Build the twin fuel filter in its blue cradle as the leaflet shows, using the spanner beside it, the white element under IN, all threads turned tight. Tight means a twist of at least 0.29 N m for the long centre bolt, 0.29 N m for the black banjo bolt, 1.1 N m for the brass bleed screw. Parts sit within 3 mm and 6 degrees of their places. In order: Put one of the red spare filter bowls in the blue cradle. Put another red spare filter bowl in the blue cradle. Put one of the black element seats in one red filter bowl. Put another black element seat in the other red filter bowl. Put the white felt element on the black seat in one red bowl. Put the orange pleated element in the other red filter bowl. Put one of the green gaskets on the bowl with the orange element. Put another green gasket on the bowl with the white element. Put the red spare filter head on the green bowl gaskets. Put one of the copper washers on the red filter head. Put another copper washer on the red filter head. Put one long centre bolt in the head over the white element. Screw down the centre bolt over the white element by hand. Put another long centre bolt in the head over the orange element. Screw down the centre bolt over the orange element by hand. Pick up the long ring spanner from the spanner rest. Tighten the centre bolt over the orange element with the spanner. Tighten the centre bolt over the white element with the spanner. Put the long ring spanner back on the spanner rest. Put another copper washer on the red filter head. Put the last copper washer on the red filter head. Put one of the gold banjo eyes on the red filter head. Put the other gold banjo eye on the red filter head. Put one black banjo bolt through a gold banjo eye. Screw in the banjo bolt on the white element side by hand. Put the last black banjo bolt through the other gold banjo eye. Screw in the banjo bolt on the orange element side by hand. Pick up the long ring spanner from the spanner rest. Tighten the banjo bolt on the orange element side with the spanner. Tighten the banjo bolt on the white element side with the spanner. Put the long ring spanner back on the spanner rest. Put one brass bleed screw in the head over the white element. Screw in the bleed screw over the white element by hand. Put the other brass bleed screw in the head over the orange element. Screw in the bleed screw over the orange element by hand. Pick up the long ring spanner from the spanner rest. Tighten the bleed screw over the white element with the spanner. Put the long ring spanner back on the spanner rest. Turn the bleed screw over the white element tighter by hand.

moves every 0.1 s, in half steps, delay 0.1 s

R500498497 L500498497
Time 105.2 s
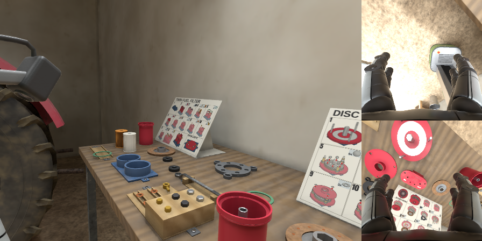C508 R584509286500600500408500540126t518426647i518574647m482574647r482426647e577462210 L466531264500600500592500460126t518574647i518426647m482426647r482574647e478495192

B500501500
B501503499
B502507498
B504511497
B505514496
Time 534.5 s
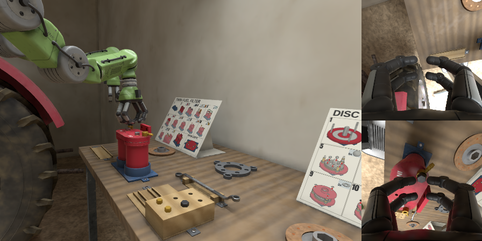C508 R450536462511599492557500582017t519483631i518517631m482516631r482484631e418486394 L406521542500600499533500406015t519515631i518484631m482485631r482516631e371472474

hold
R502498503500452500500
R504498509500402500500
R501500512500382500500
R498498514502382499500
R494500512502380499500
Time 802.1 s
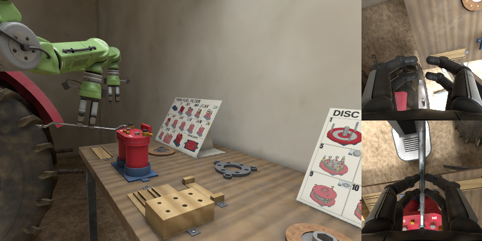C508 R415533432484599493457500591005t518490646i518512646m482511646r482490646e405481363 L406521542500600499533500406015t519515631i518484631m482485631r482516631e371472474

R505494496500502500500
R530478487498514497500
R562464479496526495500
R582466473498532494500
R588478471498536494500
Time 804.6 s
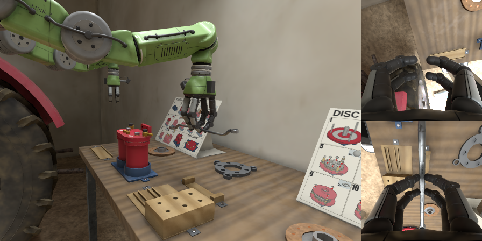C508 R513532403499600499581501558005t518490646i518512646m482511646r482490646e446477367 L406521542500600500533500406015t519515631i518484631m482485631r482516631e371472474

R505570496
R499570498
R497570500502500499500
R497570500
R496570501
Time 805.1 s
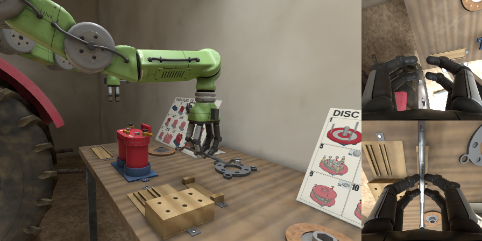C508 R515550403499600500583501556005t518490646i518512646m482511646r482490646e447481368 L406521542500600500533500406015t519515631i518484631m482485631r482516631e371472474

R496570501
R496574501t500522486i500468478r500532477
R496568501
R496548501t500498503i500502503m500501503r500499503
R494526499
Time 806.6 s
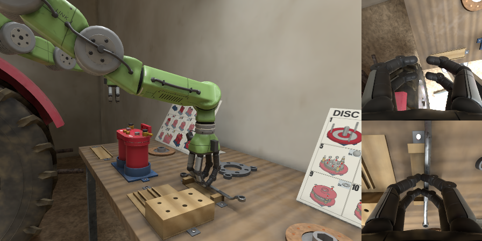C508 R516569404501600500583499555000t518493647i518505645m482504645r482492647e451482369 L406521542500600499533500406015t519515631i518484631m482485631r482516631e371472474

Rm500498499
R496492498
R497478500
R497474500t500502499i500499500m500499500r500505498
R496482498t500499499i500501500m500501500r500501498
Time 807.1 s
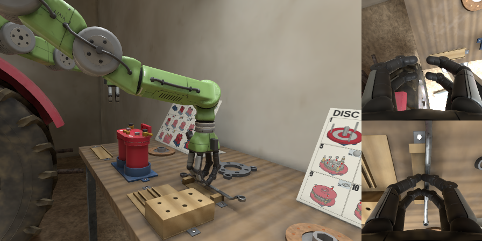C508 R516567403501600500583499555000t518494647i518506645m482505645r482493647e449482369 L406521542500600500533500406015t519515631i518484631m482485631r482516631e371472474

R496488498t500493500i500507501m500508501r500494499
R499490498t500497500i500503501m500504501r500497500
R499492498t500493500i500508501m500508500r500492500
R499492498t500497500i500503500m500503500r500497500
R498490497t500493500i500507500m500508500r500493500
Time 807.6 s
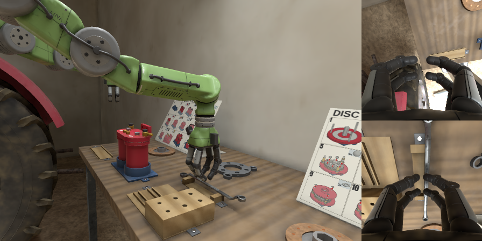C508 R516564403501600500583499556009t518487646i518512646m482512646r482488646e449482368 L406521542500600500533500406015t519515631i518484631m482485631r482516631e371472474

R498490497t500498500i500502500m500503500r500497500
R499490498t500494500i500507500m500507500r500493500
R499490498t500499500i500502500m500502500r500498500
R499490498500500503500t500494500i500506500m500506500r500494500
R498490497t500498500i500502500m500502500r500498500
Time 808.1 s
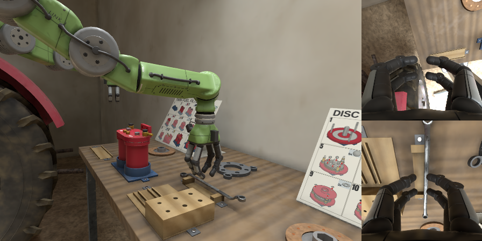C508 R516562403501600500583499556021t518481646i518519646m482519646r482481646e449482368 L406521542500600500533500406015t519515631i518484631m482485631r482516631e371472474

R499490498t500494500i500506500m500506500r500494500
R498492497
R499492498
hold
hold
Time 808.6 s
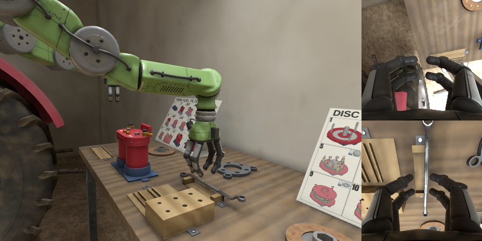C508 R516560403500600500583500556033t518475646i518524646m482525646r482476646e448482368 L406521542500600500533500406015t519515631i518484631m482485631r482516631e371472474

hold
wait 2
R499502498
hold
R498502497
hold
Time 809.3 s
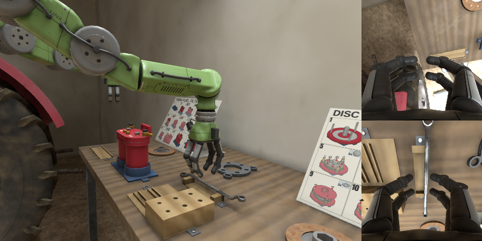C508 R516561404499600500583500556033t518475646i518525646m482525646r482475646e449482368 L406521542500600500533500406015t519515631i518484631m482485631r482516631e371472474

hold
hold
R506514501
R514532502
R514538502
R511536502499502498500
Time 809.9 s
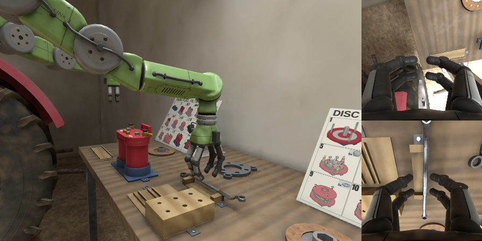C508 R518565404499600500583501556033t518475646i518525646m482525646r482475646e453479370 L405521542500600500533500406015t519515631i518484631m482485631r482516631e371472474

R506530501
R500520497502500499500
R492510493
R487502490
R484498489
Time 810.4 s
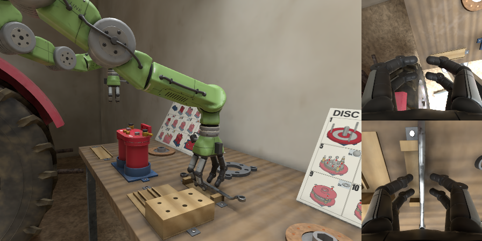C508 R519571404500600500583501555033t518475646i518525646m482525646r482475646e455478371 L406521542500600500533500406015t519515631i518484631m482485631r482516631e371472474

R483498488
R484498489
R484498489
R486498491
R487498490
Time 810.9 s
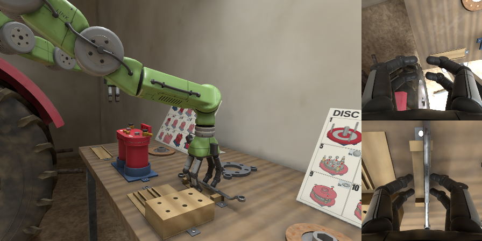C508 R515571402500600500583500555034t518475646i518525646m482525646r482475646e449483368 L406521542500600499533500406015t519515631i518484631m482485631r482516631e371472474

R494494495
R500488497
R503472500
R502460499
R500454500
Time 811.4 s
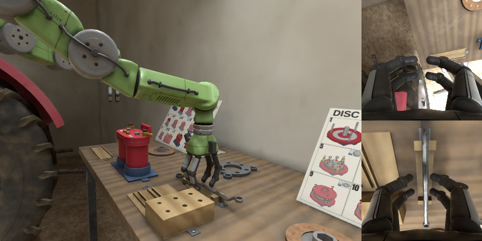C508 R515567401500600500583500555034t518475646i518525646m482525646r482475646e447484367 L406521542500600500533500406015t519515631i518484631m482485631r482516631e371472474

R499456498
R499472498
hold
hold
hold
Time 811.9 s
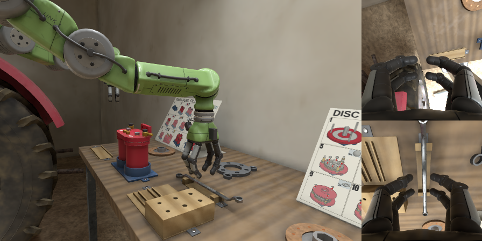C508 R515560401500600500583500555034t518475646i518525646m482525646r482475646e447484367 L405521542500600500533500406015t519515631i518484631m482485631r482516631e371472474

R497454500500498500500
R492410503500492500500t500497500i500502500m500502500r500497500
R484396509500478500500
R474408515500464500500t500497500i500503500m500503500r500497500
R467428522500456500500t500497500i500504500m500504500r500496500
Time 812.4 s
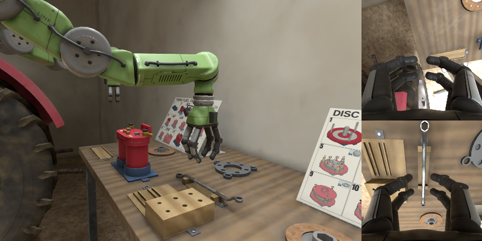C508 R513544403500600500577500564038t518473646i518527646m482527646r482473646e443482366 L406521542500600500533500406015t519515631i518484631m482485631r482516631e371472474

R465448524498452501500t500497500
R465464524498448501500t500496500i500505500m500505500r500495500
R466472525500448503500i500503500m500503500r500497500
R464480525500450503500t500495500i500505500m500505500r500495500
R465484524498450501500t500497500i500503500m500503500r500497500e486486508
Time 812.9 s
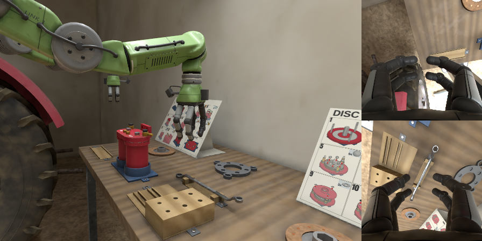C508 R504533410500600500542500591048t518468646i518532646m482532646r482468646e438480368 L406521542500600499533500406015t519515631i518484631m482485631r482516631e371472474

R464490522500450500500t500495500i500505500m500505500r500495500e485488506
R465490524501450502500t500498500i500503500m500503500r500497500
R465492524501450502500t500495500i500506500m500506500r500494500
R465494524500450500500t500498500i500503500m500503500r500497500
R465496524500450500500t500494500i500506500m500506500r500494500
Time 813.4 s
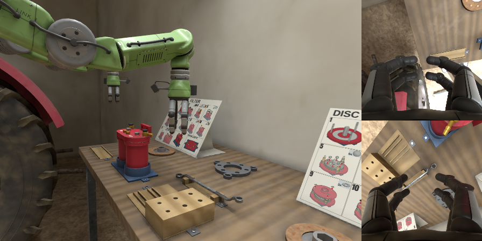C508 R495530417500600500497500600059t518462646i518538646m482538646r482462646e433478370 L405521542500600500533500406015t519515631i518484631m482485631r482516631e371472474

R465494524500450500500t500497500i500502500m500502500r500498500
R466494521501450502500t500494500i500506500m500506500r500494500
R466496521501450502500t500498500i500502500m500502500r500498500
R467494522500450500500t500494500i500507500m500507500r500493500
R464496522500450500500t500498500i500503500m500502500r500498500
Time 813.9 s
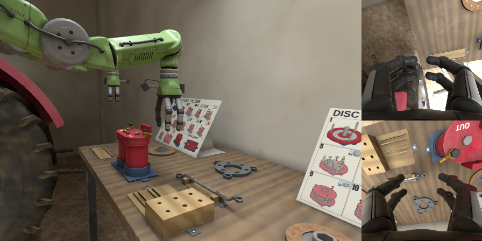C508 R486529423500600500453500588070t518457646i518543646m482543646r482457646e429478371 L405521542500600499533500406015t519515631i518484631m482485631r482516631e371472474

R465494524500450500500t500494500i500507500m500507500r500493500
R465494524500450500500t500498500i500502500m500502500r500498500
R465494524500450500500t500493500i500507500m500507500r500493500
R466496521501450502500t500498500i500502500m500502500r500498500
R466494521501450502500t500493500i500507500m500507500r500493500
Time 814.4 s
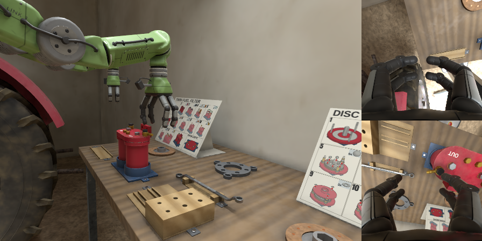C508 R477528430501600500418501558084t518450647i518550647m482550647r482450647e426476373 L406521542500600499533500406015t519515631i518484631m482485631r482516631e371472474

R467494522500450500500t500499500i500501500m500501500r500499500
R467494522500450500500t500494500i500506500m500506500r500494500
R465496524500450500500t500499500i500501500m500501500r500499500
R464496522501450502500t500494500i500506500m500506500r500494500
R467496522501450502500t500499500i500501500m500501500r500499500e491484512
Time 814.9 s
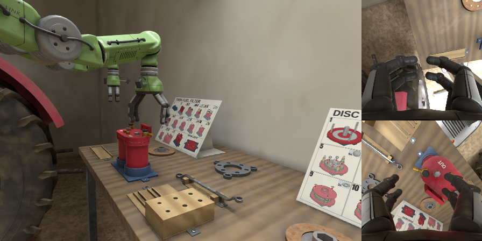C508 R468527437500600500401501515094t518445647i518555647m482555647r482445647e422474375 L406521542500600500533500406015t519515631i518484631m482485631r482516631e371472474

R467496522500452500500t500494500i500506500m500507500r500494500
R466498521500452500500t500499500i500501500m500501500r500499500
R464500522500450500500t500494500i500507500m500507500r500493500
R465504524501450502500t500499500i500502500m500501500r500498500
R467512522501452502500t500494500i500507500m500507500r500493500
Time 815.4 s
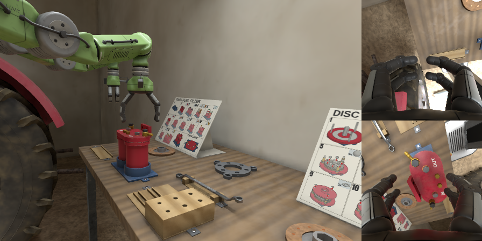C508 R459527444500600499405500470106t518439647i518561647m482561647r482439647e420472378 L406521542500600500533500406015t519515631i518484631m482485631r482516631e371472474

R469520518500456500500t500494500i500506500m500506500r500494500
R480514510502472499500
hold
hold
hold
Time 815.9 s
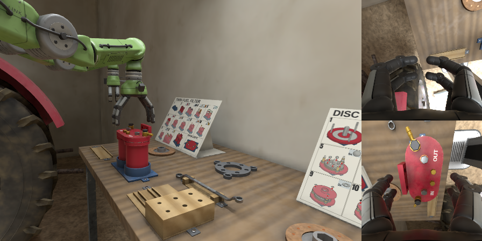C508 R454530447500600500416500446120t518432647i518568647m482568647r482432647e418472378 L405521542500600499533500406015t519515631i518484631m482485631r482516631e371472474

R500500497
hold
R500510497
R500526497500502500500
R499538496500504500500
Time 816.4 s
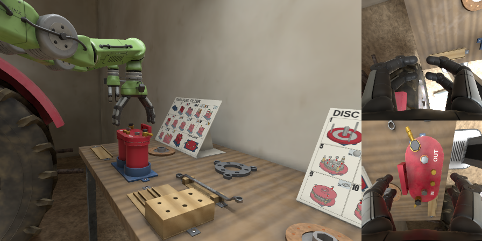C508 R454532447500600500416500447120t518432647i518568647m482568647r482432647e418474379 L405521542500600499533500406015t519515631i518484631m482485631r482516631e371472474

R498540497
R499538498
R499536498
R499528496
hold
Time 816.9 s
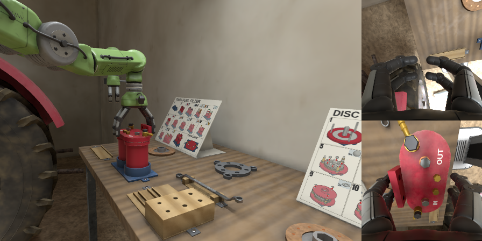C508 R454543447500600499415500448120t518432647i518568647m482568647r482432647e419477379 L406521542500600500533500406015t519515631i518484631m482485631r482516631e371472474

hold
hold
Rt500506500i500496500m500496500r500504500
hold
Ri500496500m500496500r500504500
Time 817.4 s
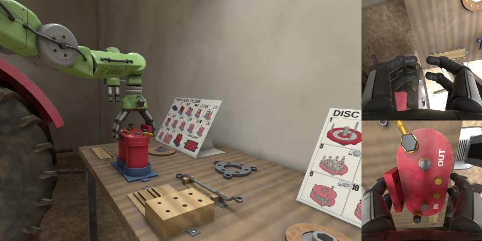C508 R454543447500600500415500448112t518436647i518565647m482565647r482435647e418478378 L405521542500600500533500406015t519515631i518484631m482485631r482516631e371472474

Rt500502500i500496500m500496500r500504500
Rt500501500i500496500m500496500r500504500
Rt500501500i500496500m500496500
Rt500502500i500496500m500496500r500504500
Rt500503500i500500499m500500499r500504500
Rt500503500i500501500m500501500r500499500
Rt500504501i500492501m500491501r500508501
Rt500517501i500470501m500470501r500527501
Rt500530499i500453496m500452496r500546496
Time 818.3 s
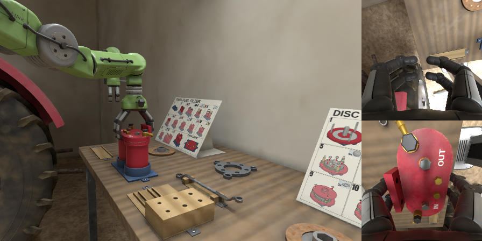C508 R454543447500600500415500448101t518442647i518558647m482558647r482442647e418478378 L406521542500600499533500406015t519515631i518484631m482485631r482516631e371472474

R499500496500498500500t500535498i500448493m500448493r500551493
R499500496500494500500r500551493
R498500494500494500500
hold
hold
hold
